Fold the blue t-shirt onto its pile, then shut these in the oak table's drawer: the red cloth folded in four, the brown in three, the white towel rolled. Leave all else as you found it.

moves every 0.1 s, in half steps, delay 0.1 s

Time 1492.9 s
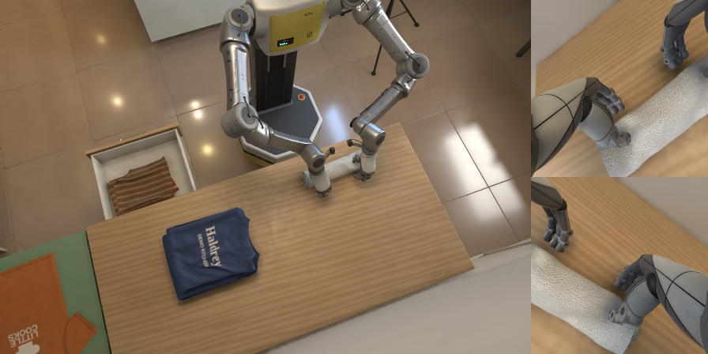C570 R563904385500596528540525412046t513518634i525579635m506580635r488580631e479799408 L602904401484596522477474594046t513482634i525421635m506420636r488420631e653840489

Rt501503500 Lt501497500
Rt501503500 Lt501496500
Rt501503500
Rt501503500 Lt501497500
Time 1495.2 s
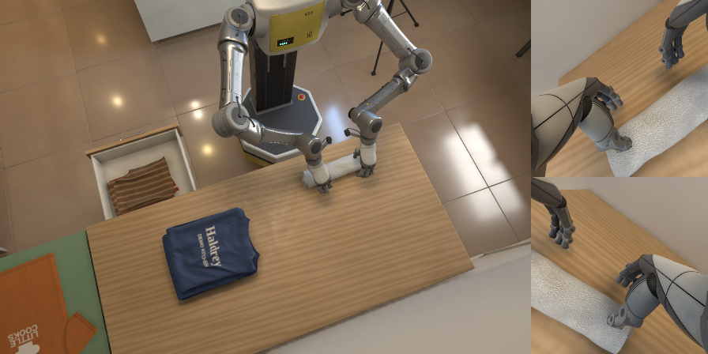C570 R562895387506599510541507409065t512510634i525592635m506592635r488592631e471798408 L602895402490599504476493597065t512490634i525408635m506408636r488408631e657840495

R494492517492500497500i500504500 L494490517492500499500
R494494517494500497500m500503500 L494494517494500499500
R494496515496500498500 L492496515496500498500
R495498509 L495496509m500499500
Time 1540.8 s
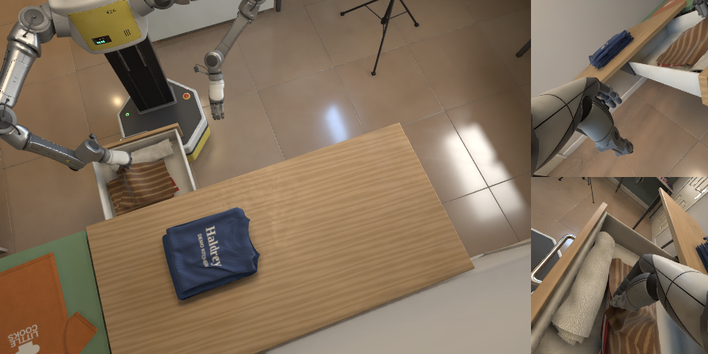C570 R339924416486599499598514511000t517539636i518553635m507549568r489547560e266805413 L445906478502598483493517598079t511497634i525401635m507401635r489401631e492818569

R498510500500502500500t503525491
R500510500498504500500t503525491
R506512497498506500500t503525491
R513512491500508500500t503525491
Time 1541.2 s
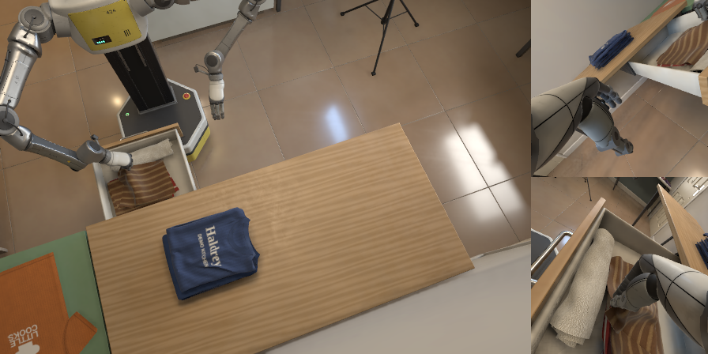C570 R340927415486599499599514508000t517539636i518553635m507549568r489547560e267808413 L445906477502598483493517598079t511497634i525401635m507401635r489401631e492818569

R513512490500508500500t503525491
R513512490500508500500t503525491
R515512490500510500500t503525491
R516510488498510498500t503525491
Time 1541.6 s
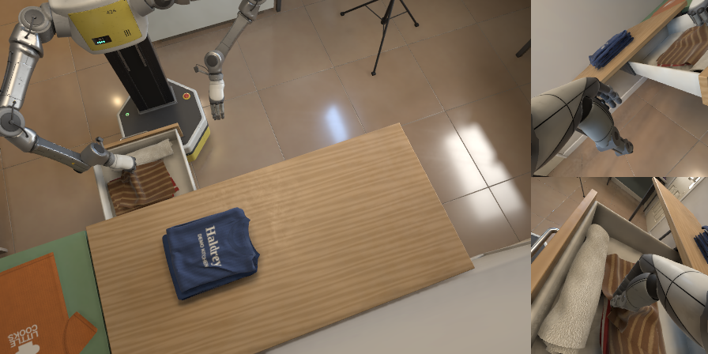C570 R343930413486599500599514502000t517539636i518553635m507549568r489547560e270810412 L445906477502598483493517598079t511497634i525401635m507401635r489401631e492818569

R516510488498508498500t503525491
R514510488498508500500t503525491
R513510490500510500500t503525491
R515510490500510500500t503525491
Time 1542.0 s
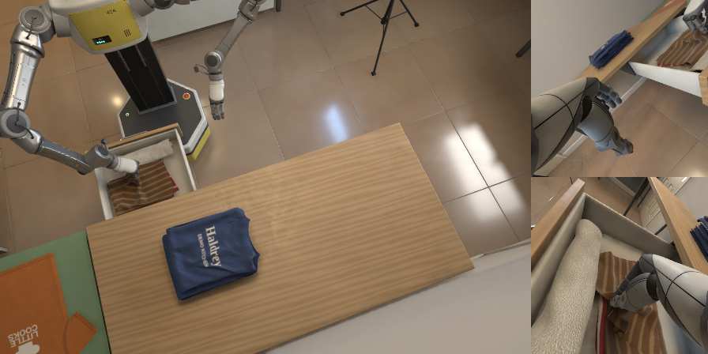C570 R347932410486599501599514495000t517539636i518553635m507549568r489547560e274812412 L445906477502598483493517598079t511497634i525401635m507401635r489401631e492818569

R515510490498508500500t503525491
R513508490498508500500t503525491
R509506493t503525491
Rt503525491
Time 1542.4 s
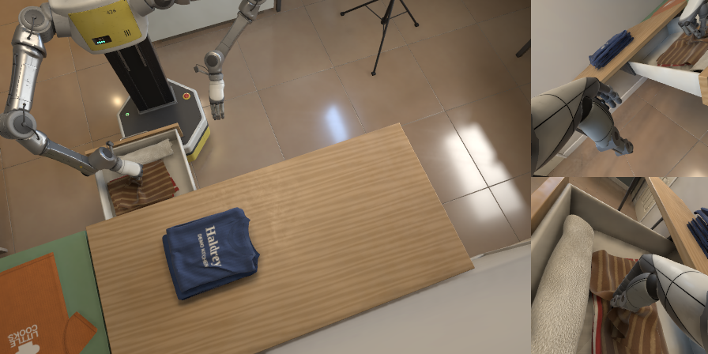C570 R350935408486599501598514489000t517539636i518553635m507549568r489547560e278814412 L445906477502598483493517598079t511497634i525401635m507401635r489401631e492818569

Rt503525491
Rt503525491
Rt503525491
Rt503525491
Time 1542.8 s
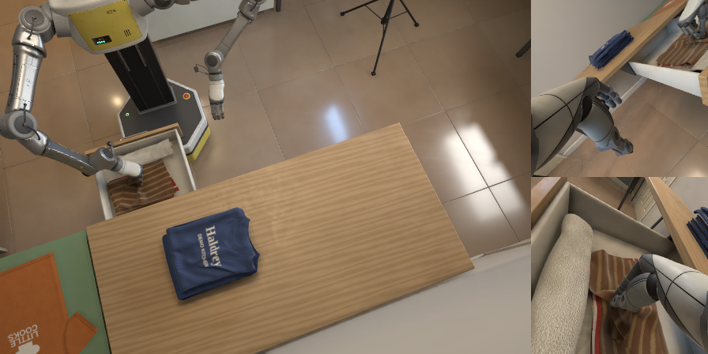C570 R350935407486599501598514489000t517539636i518553635m507549568r489547560e279815412 L445906478502598483493517598079t511497634i525401635m507401635r489401631e492818569

R498498502500502500500t503525491
R496498502t503525491
Rt503525491
Rt503525491
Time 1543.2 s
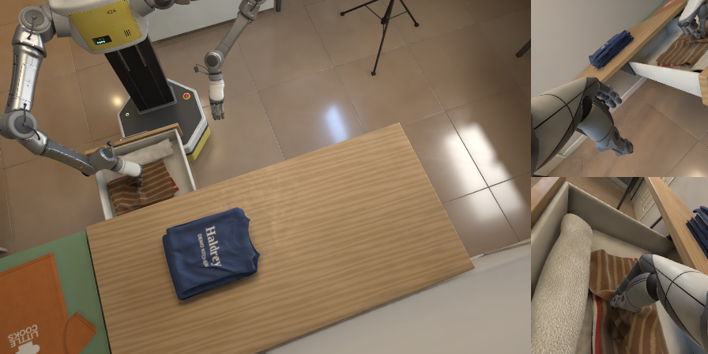C570 R350935407486599501598514488000t517539636i518553635m507549568r489547560e279814412 L445906478502598483493517598079t511497634i525401635m507401635r489401631e492818569

Rt503525491
Rt503525491
R500498502500500498500t503523492i503483493m500500501
R500500500499500492500t501513495i501494497m500499505r500498504
R500500500499500490500t500501498i499507500m500498508r500497508
R498500500499500490500t499496498i497516501m500499507r500499508
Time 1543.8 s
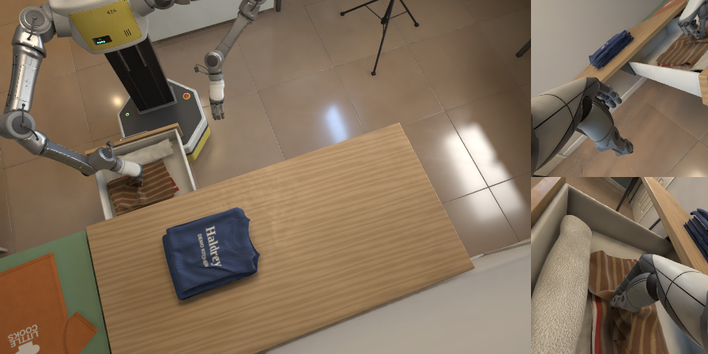C570 R350935407489599501599511488000t517539636i518554635m507548571r489546562e276816413 L445907477501598483493517598079t511497634i525401635m507401635r489401631e492818569

R500498500499500488500t499495499i498513500m500500507r500499506
R500498500497500488500i499508500m500500502r500499504
R500500500497500488500i500501500m500500502
R498500500499500488500m500500502
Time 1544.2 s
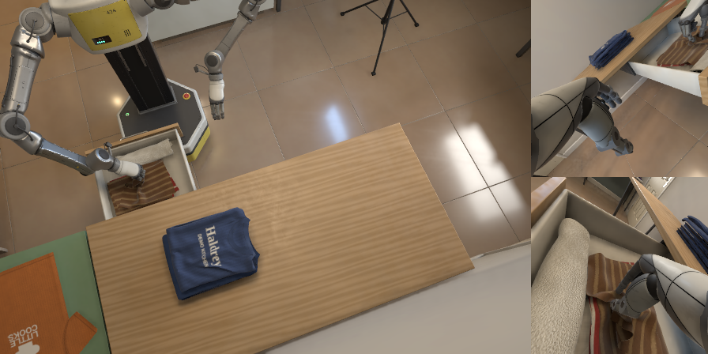C570 R351935407498600500599502488006t516535634i517567635m507547578r489544571e268823416 L445906478502598483493517598079t511497634i525401635m507401635r489401631e492818569

R500498500499500488500t500497500i500502500
R502494500497500490500
R506492501499500492500
R508492501499500494500
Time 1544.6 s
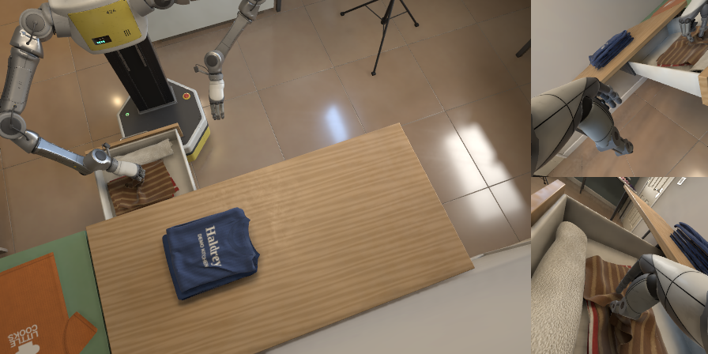C570 R352935407505600499599495488009t516532634i517568635m507547580r489543571e260831421 L445906477502598483493517598079t511497634i525401635m507401635r489401631e492818569

R506492501499500494500
R506490501499500492500
R500488500t500498500i500502500
R492482501
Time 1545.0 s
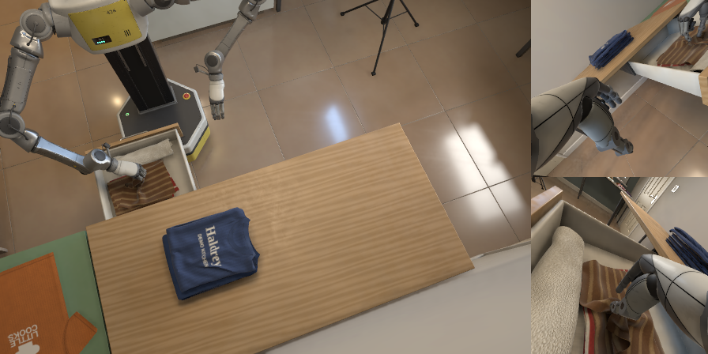C570 R354933406510599499599490488010t515532634i517569635m507547580r489543571e257834423 L445906477502598483493517598079t511497634i525401635m507401635r489401631e492818569

R486478502
R483478504i499501500
R481478504
R481478504
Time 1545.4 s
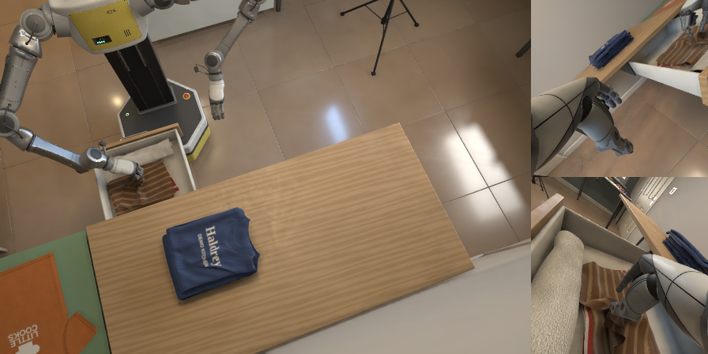C570 R351929407510599499599490488012t515530634i516570635m507547580r489543571e254830423 L445906477502598483493517598079t511497634i525401635m507401635r489401631e492818569

R481482504
R479492504500500496500
R476498501499500492500
R471502503499500490500
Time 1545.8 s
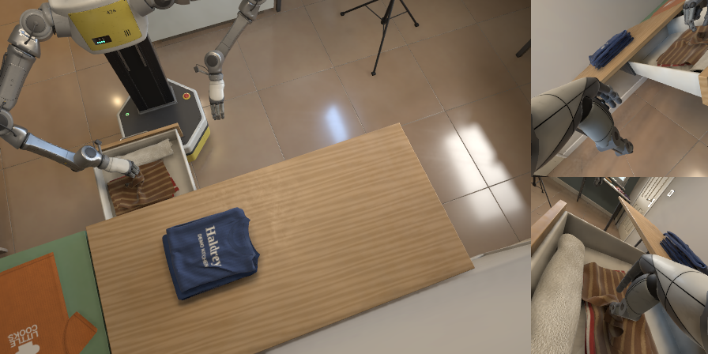C570 R347926407512599499599488488012t515530634i516570635m507547580r489543571e249828424 L445907477502598483493517598079t511497634i525401635m507401635r489401631e492818569

R477502503499500492500
R488500503
hold
hold
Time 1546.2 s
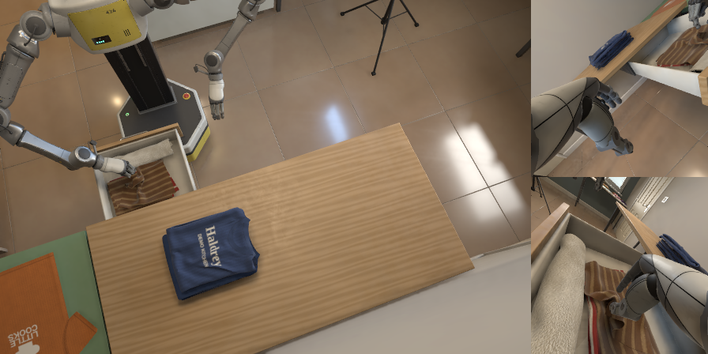C570 R344926407517599498598483488012t515530634i516570635m507547580r489543571e242834431 L445906478502598483493517598079t511497634i525401635m507401635r489401631e492818569

hold
R498500498500514498500
R497500496498528498500
R497500496498532498500
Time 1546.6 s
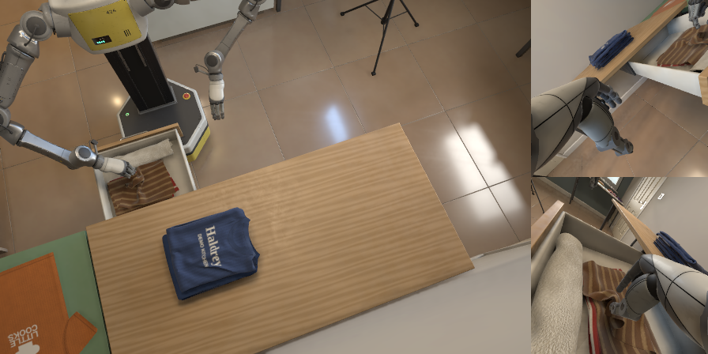C570 R344926407517599497597483481012t515530634i516570635m507547580r489543571e242834431 L445906477502598483493517598079t511497634i525401635m507401635r489401631e492818569

R499500494498530498500
R499500494498530498500e516480482
R498500496498532498500
R499500494498532500500
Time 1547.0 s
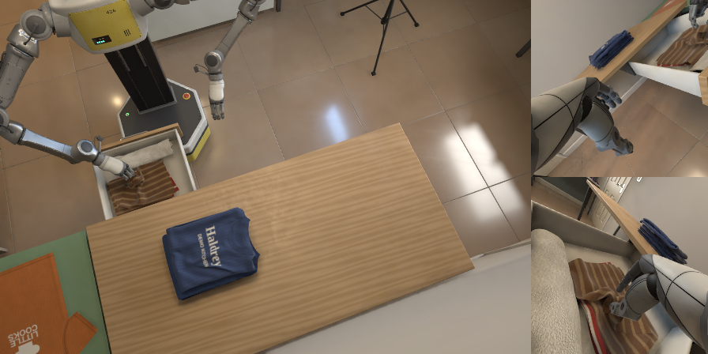C570 R343927405517598492589481459012t515530634i516570635m507547580r489543571e243831429 L445906477502598483493517598079t511497634i525401635m507401635r489401631e492818569

R498500496500532500500
R499500494498532498500
R499500494498532500500
R498500496498532500500
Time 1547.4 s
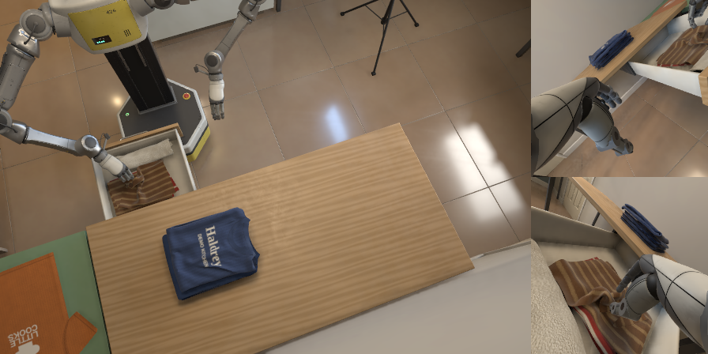C570 R343927403516598488576480438012t515530634i516570635m507547580r489543571e246829426 L445906477502598483493517598079t511497634i525401635m507401635r489401631e492818569

R498500496498530500500
R498500498498518500500
hold
hold
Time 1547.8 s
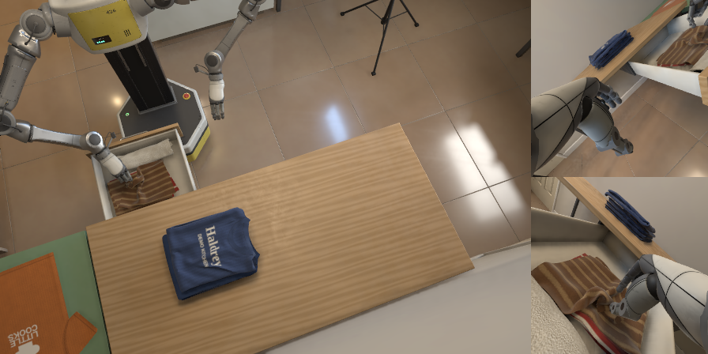C570 R343927402514598485564479426012t515530634i516570635m507547580r489543571e248832426 L445906477502598483493517598079t511497634i525401635m507401635r489401631e492818569

R502508504500508500500t500502500i500499500
R503516508502516500500t500504499i500498500
R503518510502518502500t501509498i501493498m500500498r500500498
R503518508500518502500t500501500i500501500m499500500r500500501e522522499
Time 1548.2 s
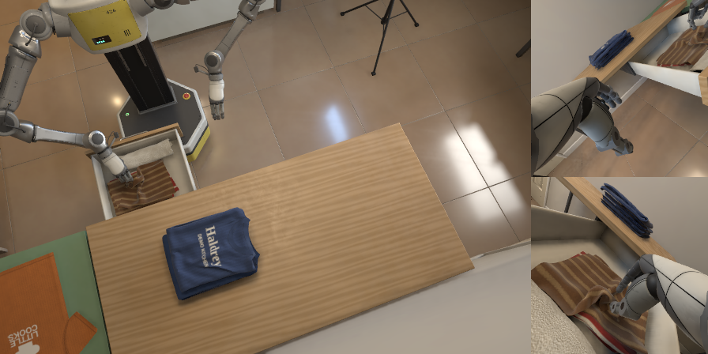C570 R343930403512598485557481420007t516534634i516568635m507547580r489543571e250836427 L445906477502598483493517598079t511497634i525401635m507401635r489401631e492818569

R505518509500518502500t500498501i500501501r500500501
R503518506502516502500r500500501
R502516504502512500500t500502500i500498500
R500516502502506502500t500499500i500499500
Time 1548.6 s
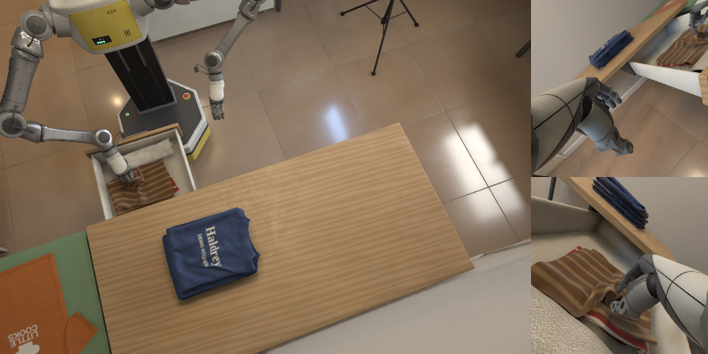C570 R344934404509598484549482414009t516533634i517569636m506547580r489543572e254839427 L445906477502598483493517598079t511497634i525401635m507401635r489401631e492818569

R500516502504504502500
R500514502t500498500
R498514502504502502500
R498512500504502502500t500502500i500497500
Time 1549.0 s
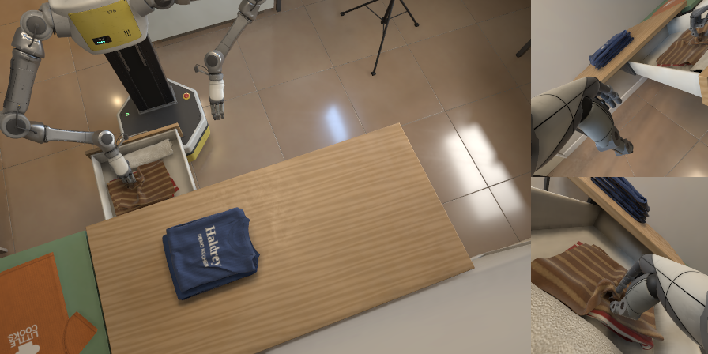C570 R344938404507599487546485413009t516532634i517569636m506547580r489543571e256842428 L445906477502598483493517598079t511497634i525401635m507401635r489401631e492818569

R500508498t501505500i500495500
R500504500502502500500
R500500500t500505499i500494498
R500498498502500500500t500501500i500499500
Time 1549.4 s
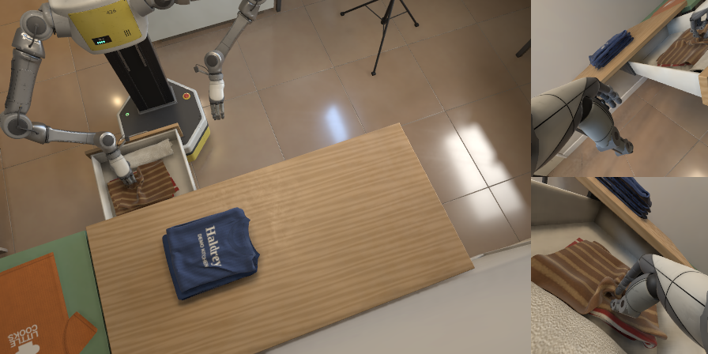C570 R344940404506599489545487412003t516537634i517564636m506547580r489543571e257843428 L445906477502598483493517598079t511497634i525401635m507401635r489401631e492818569

R500500498
Ri500501501
R498500500498500500500t500503500i500496500
R498498500496500500500t501504500i501494500e504500498
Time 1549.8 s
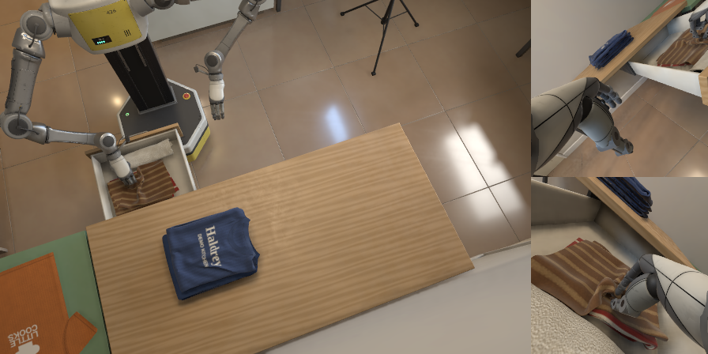C570 R345940403506599489545488412002t516537634i517563636m506547580r489543571e257843428 L445906477502598483493517598079t511497634i525401635m507401635r489401631e492818569

R498498502494500497500t501505500i501494500e502502500
R498498502494500497500t501504500i501494499
R498500502494500497500t501504500i501494499
R498500502494500497500t501504500i501495499
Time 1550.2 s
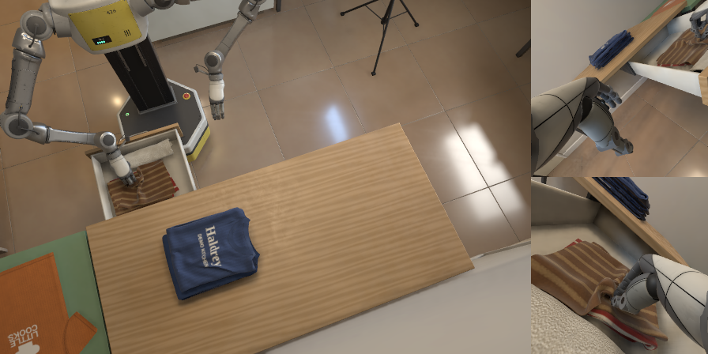C570 R345940403507599485545484412000t517542634i518557636m506547580r489543571e257843428 L445906478502598483493517598079t511497634i525401635m507401635r489401631e492818569

Rt501505500
Rt501506500i500495499
Rt501507500
Rt501507498i500495498
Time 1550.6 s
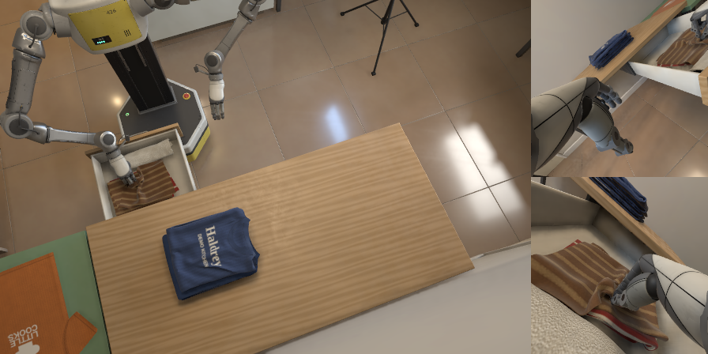C570 R345940403508598484545482413000t517543636i518556636m506547580r489543571e257845429 L445906478502598483493517598079t511497634i525401635m507401635r489401631e492818569

Rt501513495i502487496m501500498r500500497
Rt502519492i503480492m501500496
Rt502520492i504479492r500500497
Rt502519492m500500497r500500497
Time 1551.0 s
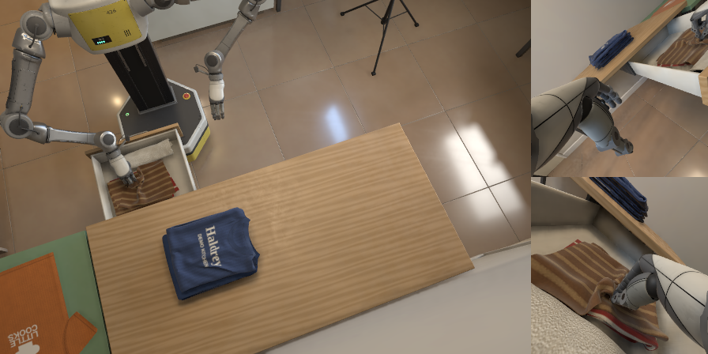C570 R345940403508598484545482413000t518546635i521556636m507547577r489543569e257845429 L445906477502598483493517598079t511497634i525401635m507401635r489401631e492818569

Rt502519492m500500497r500500497
Rt502521492i503480491m500500497r500500497
Rt503522492m500500497r500501497
Rt503522492m500500497r500501497
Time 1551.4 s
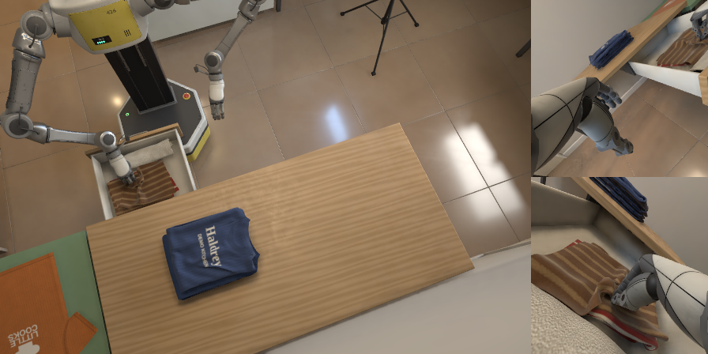C570 R345940403508598484545482413000t517544635i519554635m507548573r489543565e257845429 L445906477502598483493517598079t511497634i525401635m507401635r489401631e492818569

R496494502t502521492i502480491m500500497r500501497
R494492501500498500500t502521492m500500497r500501497
R492490503500496500500t503521492m500500497
R491490505502496500500t502521492m500501498r500501499
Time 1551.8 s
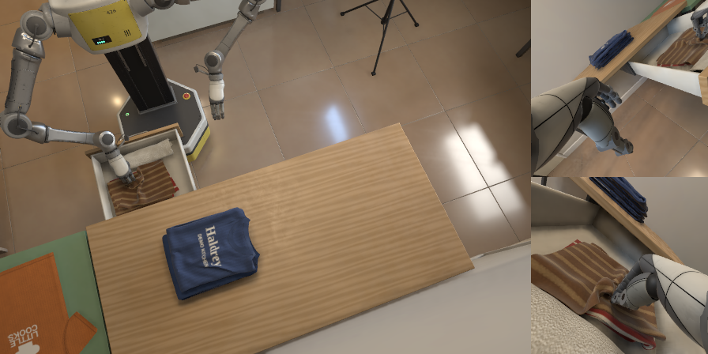C570 R344939403508598484546482413000t518545635i519555636m507548570r489545561e256844429 L445906477502598483493517598079t511497634i525401635m507401635r489401631e492818569

R492490503t502521492m500501498r500502499
R492490503500498500500t502521492m500501499
R490488503500496500500t502521492
R487490505502496500500t502521492
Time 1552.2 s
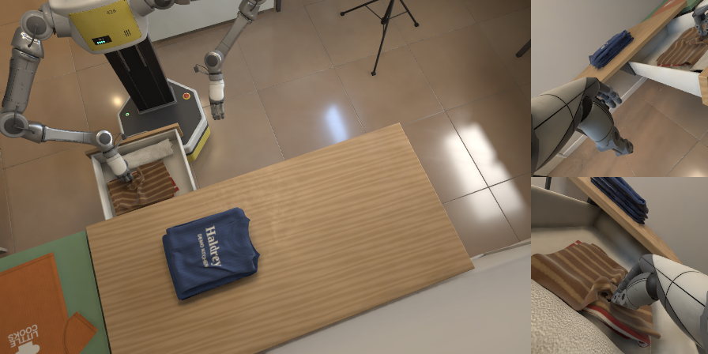C570 R342937404508598484548483414000t518545635i518555636m507549568r489547560e254842428 L445906477502598483493517598079t511497634i525401635m507401635r489401631e492818569

R485492504504496500500t501509497i501492497m500500501r500499501
R484492502t502508497i501493498m500499503r500499502
R486490502502498502500t501504498i501497499m500499504r500499503
R485490504504496502500t500503498i500498499m500499505r500498504
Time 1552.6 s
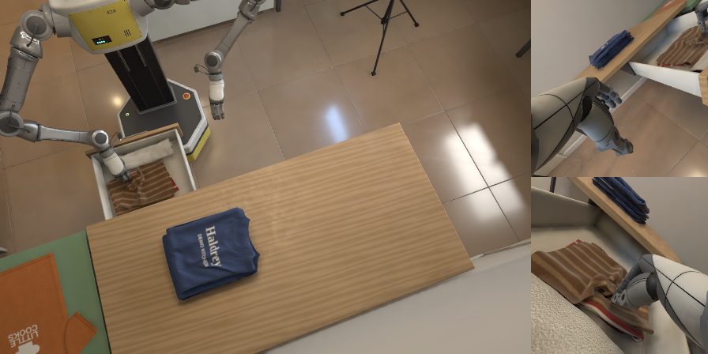C570 R339935405508599487550484415000t518545635i518556636m507548569r489546561e251839428 L445906477502598483493517598079t511497634i525401635m507401635r489401631e492818569

R490492503i500497499m500499505r500498505
Rt501505498i500495498r500499503
Rm500500501
hold
Ri501496499r500500499
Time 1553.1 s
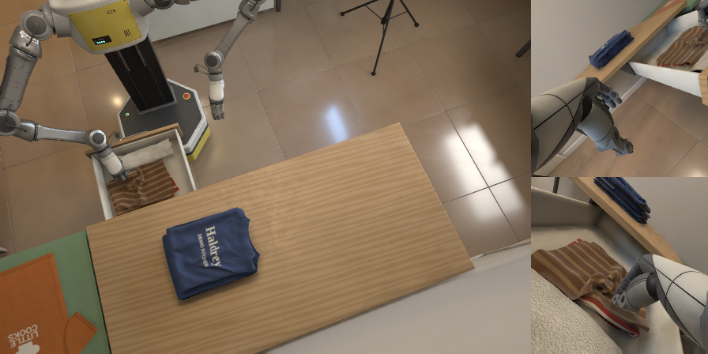C570 R338934405507599488551486415000t517544634i518556636m507547575r489544566e249837428 L445906477502598483493517598079t511497634i525401635m507401635r489401631e492818569

R500496504496508498500t501502499i501499500r500500501e508506501
R503494504490520497500t499494500i499506501m500500503r500499503
R505492505488528497500t498487499i498513500m500500505r500499505
R505492505486530496500t498486500i498517501m500500505r500499504
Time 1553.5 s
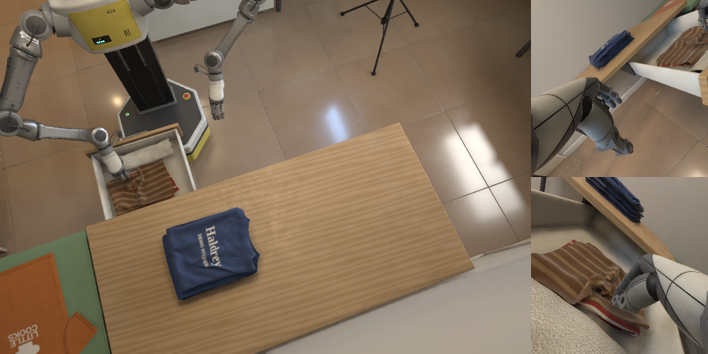C570 R338933405507598483543482411000t517542634i518559636m507547576r489544568e250839429 L445906477502598483493517598079t511497634i525401635m507401635r489401631e492818569

R505492507486530496500t498491500i499510500
R505492505486530498500r500500501e529538510
R507492505486530498500
R507492505486530496500i500500499
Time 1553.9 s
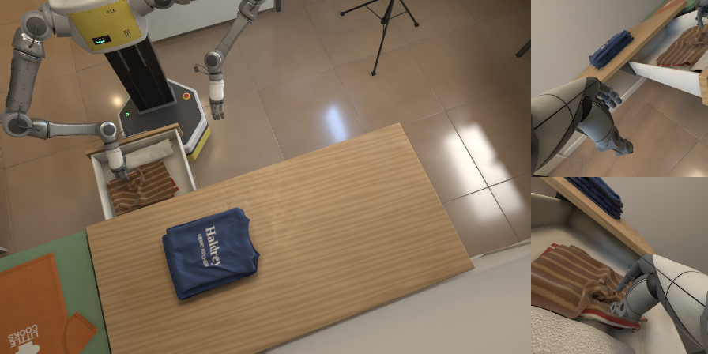C570 R340932406505596473521472406013t515530634i517571636m507547580r489543571e254847432 L445906478502598483493517598079t511497634i525401635m507401635r489401631e492818569

R507492505486530496500t500501500
R507492505486528498500
R503496504490520499500e529526510
hold
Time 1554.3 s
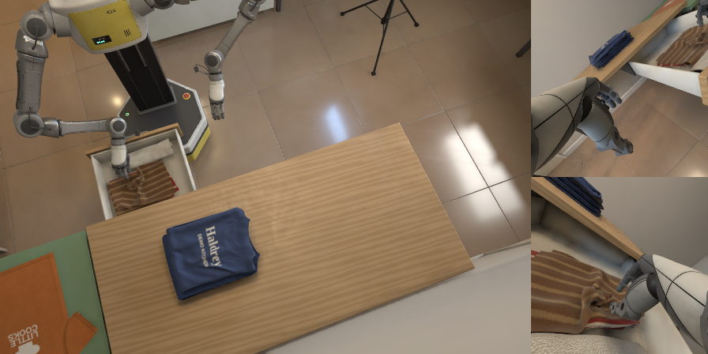C570 R341930406500593463500463407012t515531634i517571635m507547580r489543571e262857436 L445906478502598483493517598079t511497634i525401635m507401635r489401631e492818569

hold
hold
hold
R500498502e492518519
Re478542548
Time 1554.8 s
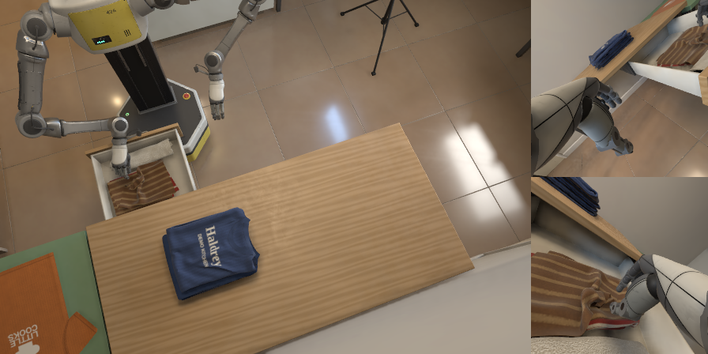C570 R341930406500593463499463407012t515531634i517571635m507547580r489543571e262857436 L445906477502598483493517598079t511497634i525401635m507401635r489401631e492818569

Re474556565
Re477558572
Re485556577
Re491556579
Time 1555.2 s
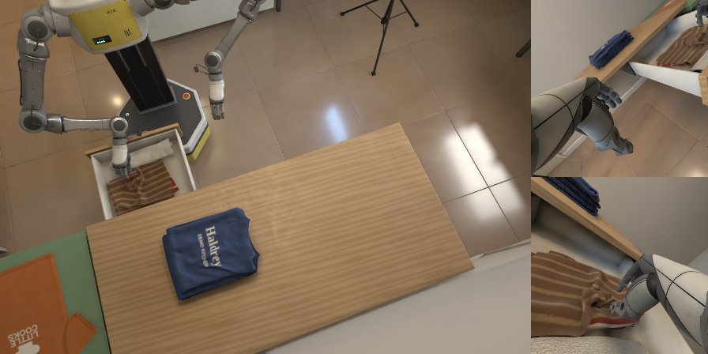C570 R341930406499593463499463407012t515531634i517571635m507547580r489543571e257868448 L445906478502598483493517598079t511497634i525401635m507401635r489401631e492818569

Re498554582
R498498500498494500500t499497500i499504500e494536566
R496498500498480500500e477504525
R496502500498470498500
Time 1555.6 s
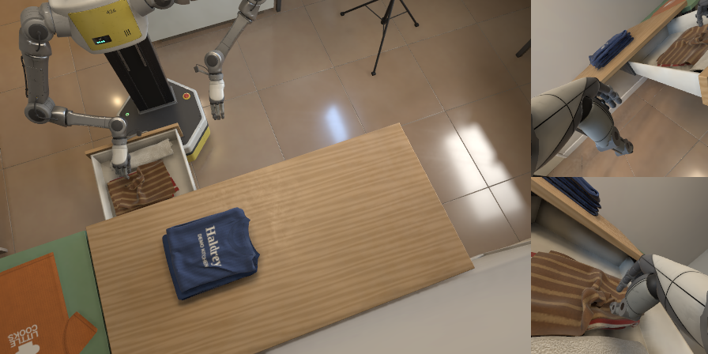C570 R341930406500593463501463407013t515531634i517572635m507547580r489543571e256878464 L445906478502598483493517598079t511497634i525401635m507401635r489401631e492818569

R496502498498468498500i500501500
R496500498500466500500
R496500498500466500500e461460471
R496498498500466498500
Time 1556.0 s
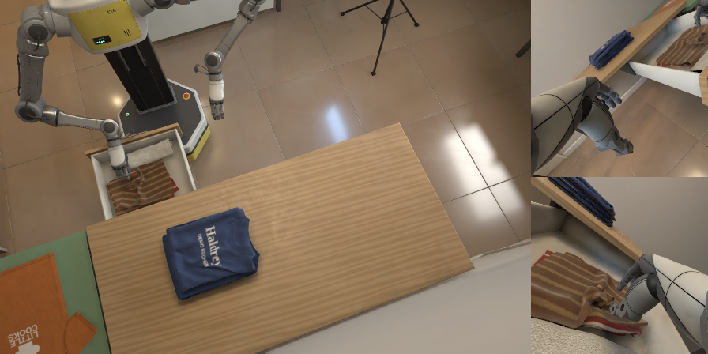C570 R341930406508593464522463410017t515528634i516575635m507547580r489543571e247873462 L445906477502598483493517598079t511497634i525401635m507401635r489401631e492818569

R496500498502466498500
R496500498502466498500
R496500498502466500500
R496500498500466500500e479464477
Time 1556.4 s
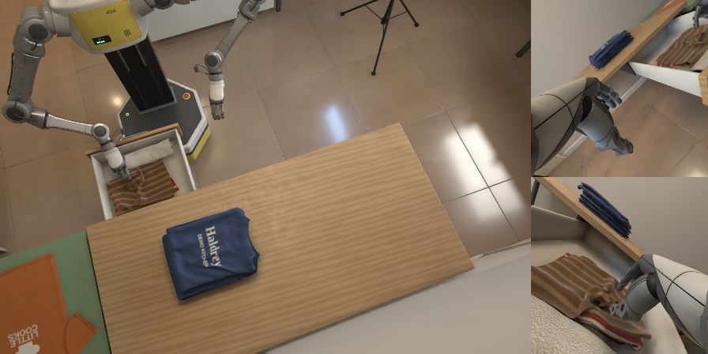C570 R342931405517593467544463418017t515528634i516575635m507547580r489543571e240865457 L445906477502598483493517598079t511497634i525401635m507401635r489401631e492818569

R498498498500466498500
R498500498502466498500
R496500498502468498500
R497498496502468500500
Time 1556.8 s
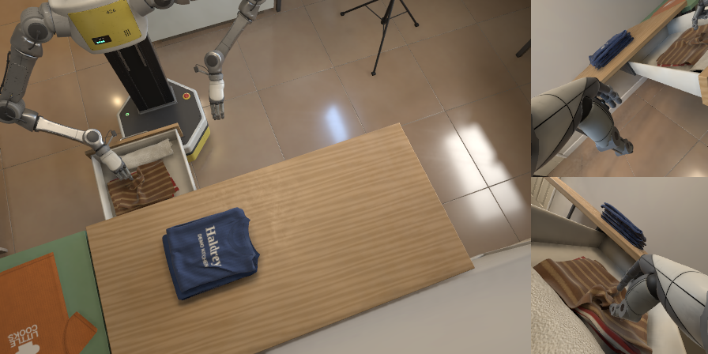C570 R342931404524593472563463432017t515528634i516575635m507547580r489543571e236858453 L445906477502598483493517598079t511497634i525401635m507401635r489401631e492818569

R498498496502466500500
R500500496502466498500
R498502498502466500500
R496500498502466500500
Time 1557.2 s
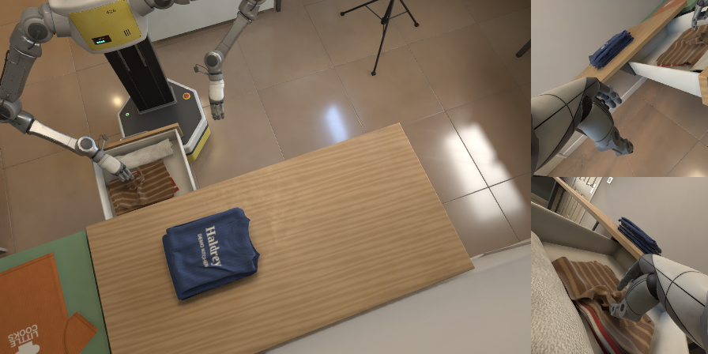C570 R342931404530593481580464451017t515528634i516575635m507547580r489543571e234857454 L445906477502598483493517598079t511497634i525401635m507401635r489401631e492818569

R498500498502466500500
R498502498500472498500t500502500i500498500
R500510498500484498500t500503500
R500516498500494498500t500501500i500501500
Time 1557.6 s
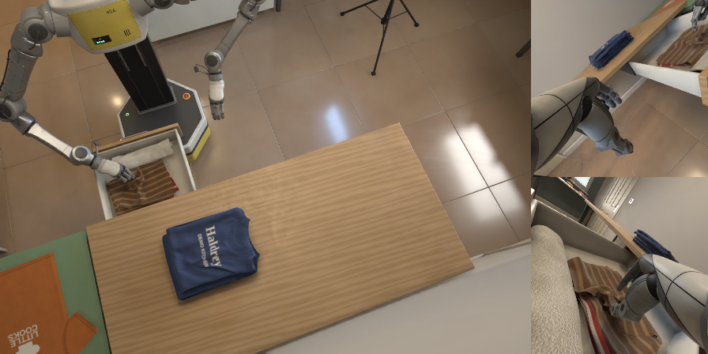C570 R342932403534593488588464469016t515528634i516575635m507547580r489543571e235861456 L445906477502598483493517598079t511497634i525401635m507401635r489401631e492818569

R502516498500496496500i500501500
R502516498498496496500t501506499i501494499m500500499r500500499e519532524
R502516500498496496500t500500501i500501500m499500500r500501500
R502516500t500499500i500501500r500500501
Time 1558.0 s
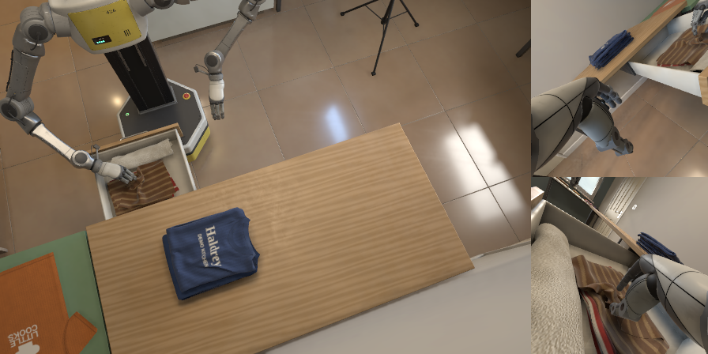C570 R343936403536593489589462473014t515530634i517573635m507547580r489543571e239866460 L445906477502598483493517598079t511497634i525401635m507401635r489401631e492818569

R504510497498498498500t501503499i500498499r500500499
R506506499t500499500i499501501m500500501r500499500
R506506499498500496500i499502500
R506506497t501504499i500497499m500500499r500501500
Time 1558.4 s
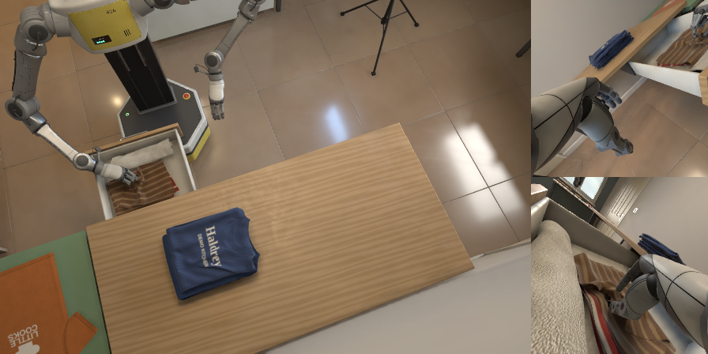C570 R344938402538592490588460475010t516533634i517572635m506547580r489543571e242870462 L445906477502598483493517598079t511497634i525401635m507401635r489401631e492818569

R508506499498500498500t502512497i501488497m500500496r500500497
R504504498498500498500t503515496i502485496
Rt502512497i501488497m500500497r500500497
Rt500505499i501495499m500500497r500500497
